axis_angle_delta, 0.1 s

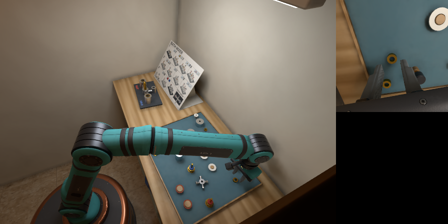R 672 -523 62, 0 0 -100, 23 97 0, 31. Camera 214 -563 825, 46 51 -73, 74 -67 0

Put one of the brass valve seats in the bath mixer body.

position: 0.0 -0.1 -0.4
